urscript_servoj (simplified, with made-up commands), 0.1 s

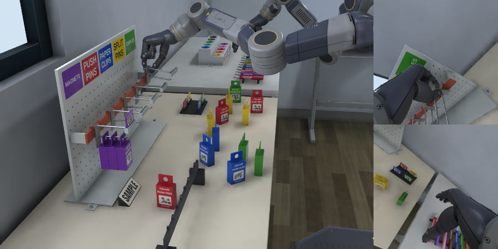R joints 66 46 -50 114 42 -99 10, 462 -324 982, 0 0 -100, 100 0 0, 96, tips 15 -12 123, 21 106 124, 4 106 125, -13 107 122, -28 104 102. L joints 5 78 -67 51 21 -66 38, 751 76 1013, 29 27 -92, -96 10 -27, 0, tips 15 -36 124, 17 -58 125, 6 -45 63, -10 -43 56, -22 -42 51. Torso joints 568. Base. Camera 335 1330 1388, 21 -89 -40, -98 -22 -3
right: servoj([1.1448, 0.8013, -0.8687, 1.9849, 0.7313, -1.7198, 0.1814])
right: rq_move(0)
right: set_thumb([0.015, -0.012, 0.123])
right: set_index([0.021, 0.106, 0.124])
right: set_middle([0.004, 0.106, 0.125])
right: set_ring([-0.013, 0.107, 0.122])
right: set_little([-0.028, 0.104, 0.102])
left: servoj([0.0857, 1.3655, -1.1657, 0.8820, 0.3593, -1.1561, 0.6606])
left: rq_move(255)
left: set_thumb([0.015, -0.036, 0.124])
left: set_index([0.017, -0.058, 0.125])
left: set_middle([0.006, -0.045, 0.063])
left: set_ring([-0.010, -0.043, 0.056])
left: set_little([-0.022, -0.042, 0.051])
set_torso([0.568])
set_base([0.000, 0.000, 0.0000])

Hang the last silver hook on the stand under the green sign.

left: servoj([0.0507, 1.3777, -1.1632, 0.8402, 0.3391, -1.1963, 0.7051])
left: set_thumb([0.018, -0.052, 0.118])
left: set_index([0.018, -0.045, 0.120])
left: set_middle([0.006, -0.044, 0.063])
left: set_little([-0.021, -0.041, 0.051])
set_base([0.000, 0.000, -0.0002])
